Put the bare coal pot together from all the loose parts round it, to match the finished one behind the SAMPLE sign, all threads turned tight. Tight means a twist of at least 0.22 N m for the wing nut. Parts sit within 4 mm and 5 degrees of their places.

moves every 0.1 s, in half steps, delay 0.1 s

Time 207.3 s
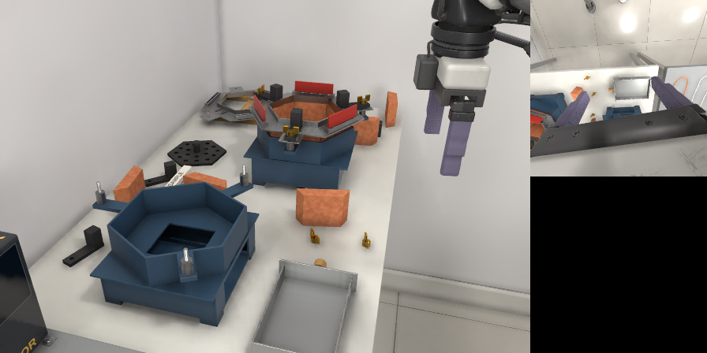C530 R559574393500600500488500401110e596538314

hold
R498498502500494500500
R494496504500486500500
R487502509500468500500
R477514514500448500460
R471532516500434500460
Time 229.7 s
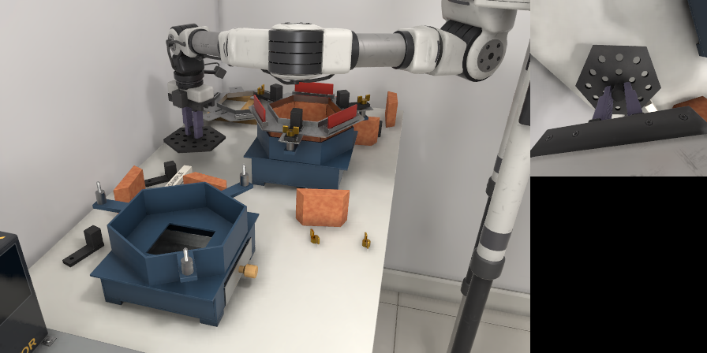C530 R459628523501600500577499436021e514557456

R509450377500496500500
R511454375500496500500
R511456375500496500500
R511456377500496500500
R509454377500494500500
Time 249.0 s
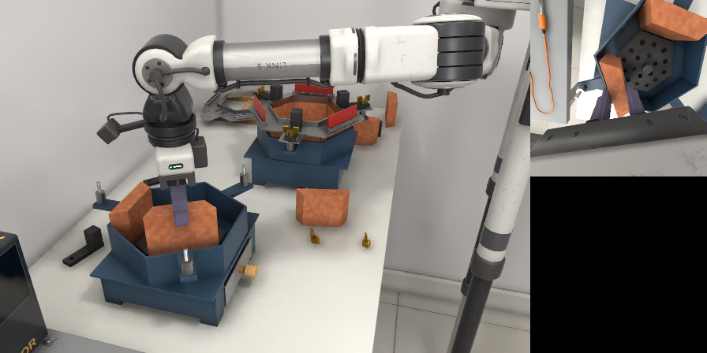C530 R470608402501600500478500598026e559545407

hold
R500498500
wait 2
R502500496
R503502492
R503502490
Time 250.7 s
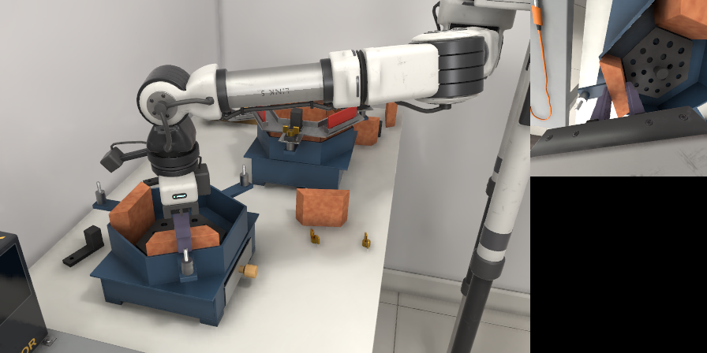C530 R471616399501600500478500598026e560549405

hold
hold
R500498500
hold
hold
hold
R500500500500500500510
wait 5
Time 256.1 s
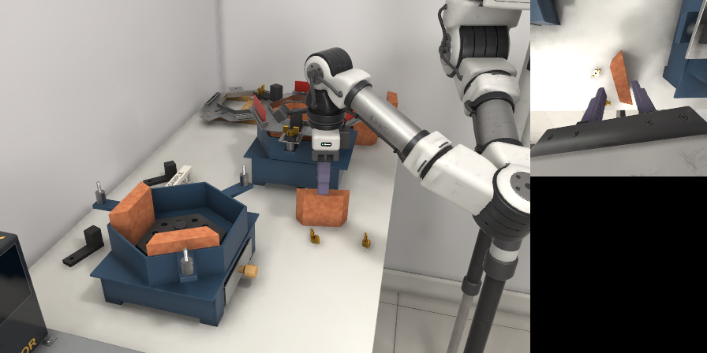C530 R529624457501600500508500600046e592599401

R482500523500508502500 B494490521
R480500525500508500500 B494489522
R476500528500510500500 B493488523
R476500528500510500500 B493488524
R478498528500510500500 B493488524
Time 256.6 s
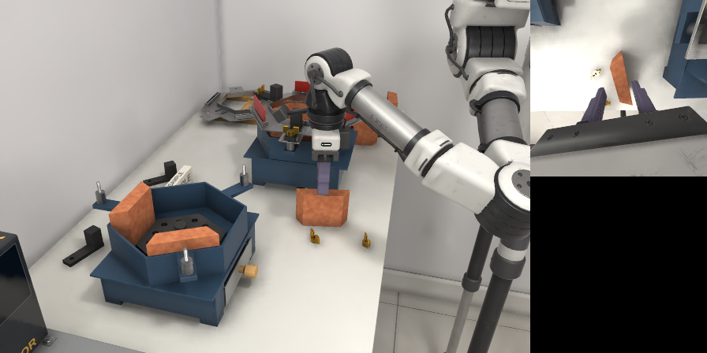C530 R530624457500600500508500600046e592598401

R476500528500510500500 B493489524
R476500528500510500500 B493488524
R476500528500508500500e461504509 B493488525
R478500528500508500500 B493488524
R478500528500510500500 B493489523
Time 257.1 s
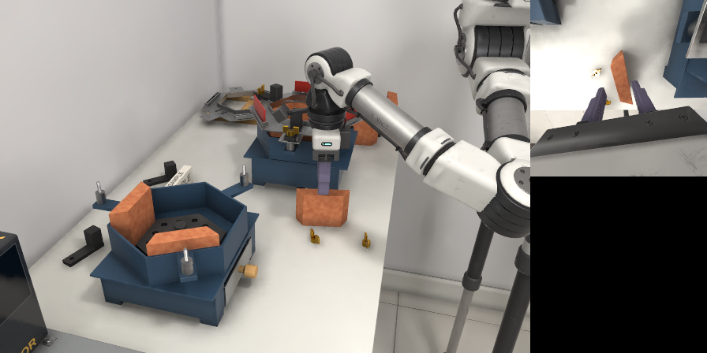C530 R530624457500600500508500600046e593597401

R478500524500510502500 B494490521
R480500523502508502500 B494490520
R481500521502508500500 B495491519
R483500519500506500500 B495492518
R485500517500506500500 B495493516
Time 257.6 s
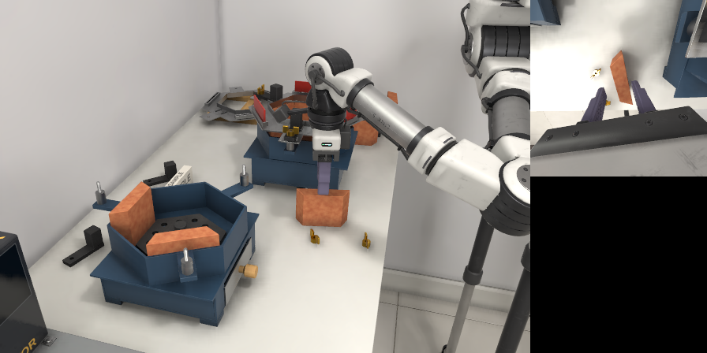C530 R530624456500600500508500600046e594596401

R487500515500506500500 B496493514
R489500513 B497494511
R491500511500504500500 B497496509
R494500506 B498497506
R498500502 B499498504
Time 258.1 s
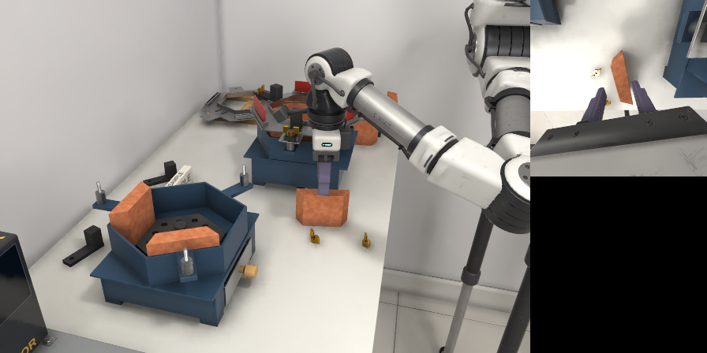C530 R530624456500600500508500600046e594596401

R498500502
hold
hold
R500500500
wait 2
R502496502e500488496
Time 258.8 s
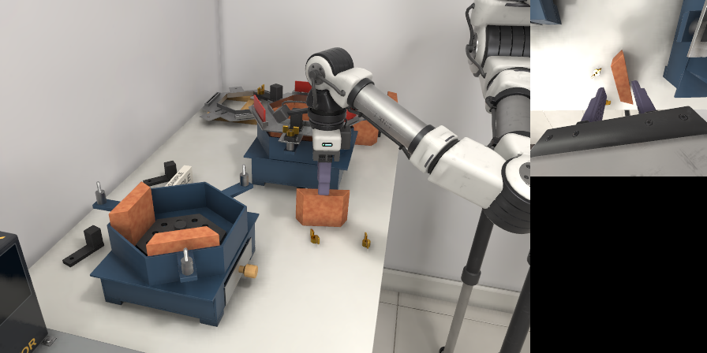C530 R530624456500600500508500600046e594595401

R502492504e499478492
R504494506e501474490
R505500508e501476492
R504506506500502500500e505478492
R502508502e506482494
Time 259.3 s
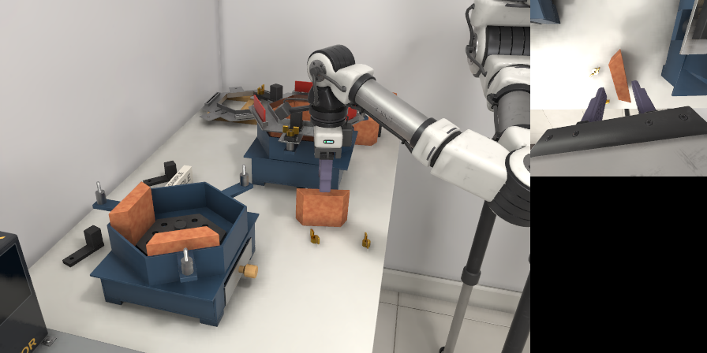C530 R531623457500600500508500600046e594591399

R502506500e506490496
hold
hold
hold
R498510500e502496498
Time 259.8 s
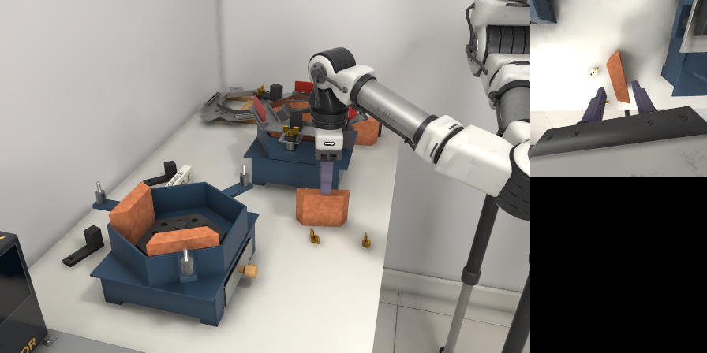C530 R531624458500600500509500600046e595588398

R496522502500498500500e504490496
R496532500e506480494
R498536500e507474491
R500532500e507476491
R500522500500500502500e504480496
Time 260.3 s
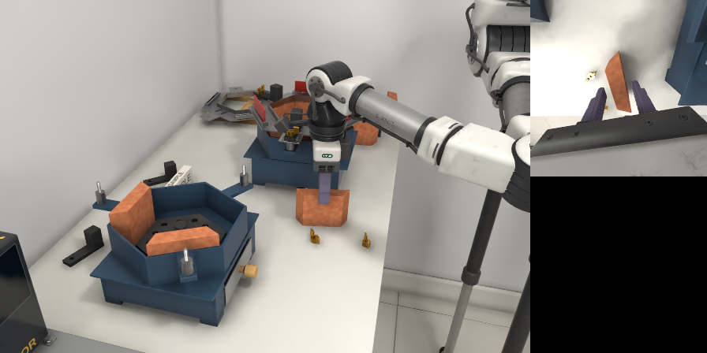C530 R531631458500600500508500600046e596585397

R500510500e506488496
hold
hold
R500502500500500500460
R500502500500500500460
R500500500500500500460
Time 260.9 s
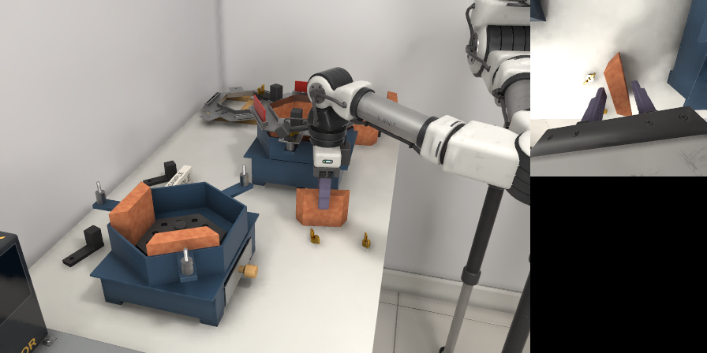C530 R531634458499600500508500600046e597582396

hold
R500500500500500500467
R500500500
hold
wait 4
R496482498500502500500
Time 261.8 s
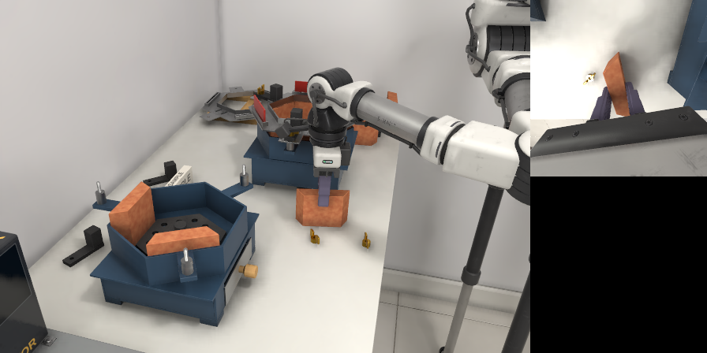C530 R531634458499600500508500600026e597582396

R492460497500504500500
R475430488500510500500
R461408481500516500500e472418498
R446394474500524500500e466404500
R436392468500528500500
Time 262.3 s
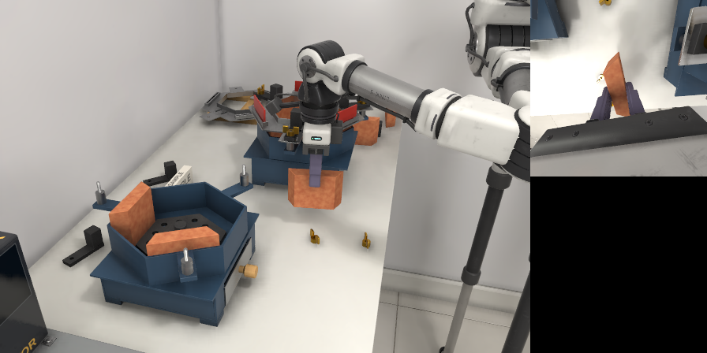C530 R526621456500600500515500599026e593573396

R431394465500530500500e467414512
R427396465500530502500e467414516
R425404463500532502500e467412522
R419420460500536502500e458430529
R406444452500540502500e448462530
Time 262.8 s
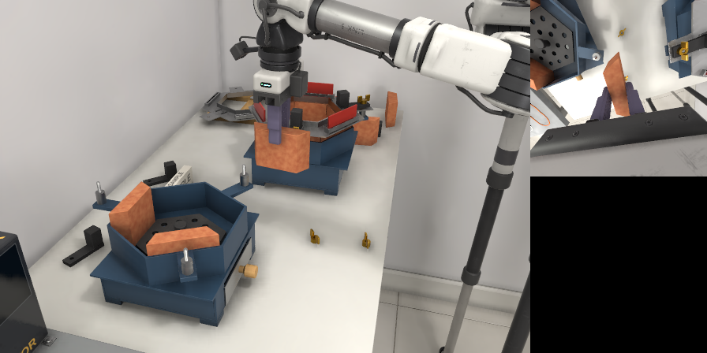C530 R506592445500600501544499590026e584550400

R402472449500542500500
R408504452500540500500
R423530459498534502500
R450540473498522502500
R475538486498510500500
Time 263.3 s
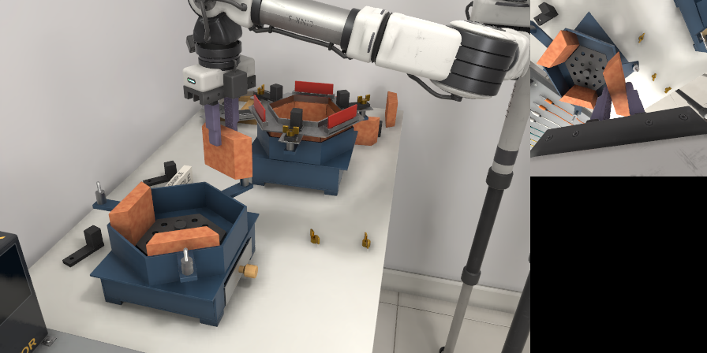C530 R483591434500600501571499570026e569547408

R492524495
hold
hold
hold
R500500500
R500502498
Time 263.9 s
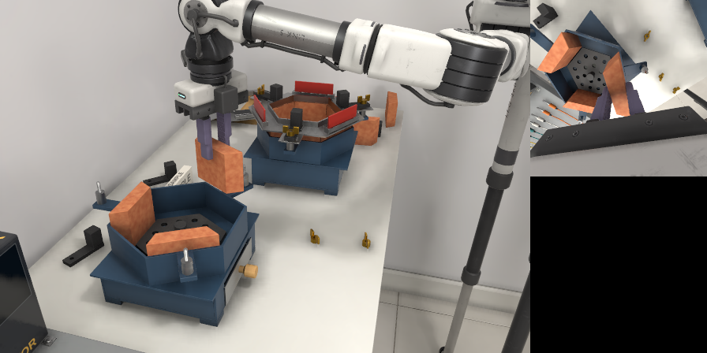C530 R481595433500600500573500568026e567550409

R498504498
R500506498
R500508500
R500510500
R500510500
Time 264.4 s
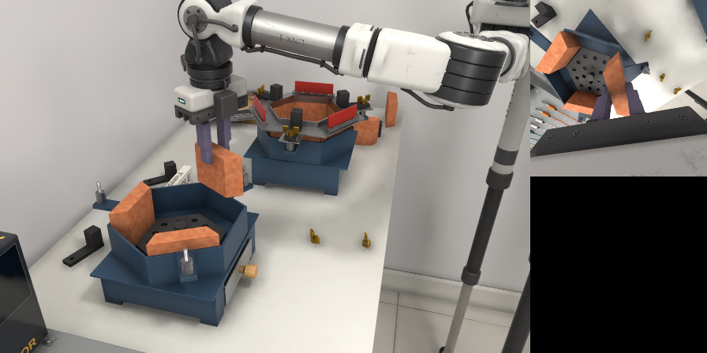C530 R481597433501600500573499568026e567551408

R500510500
R500508498
R498508498
R498510498
R500510500
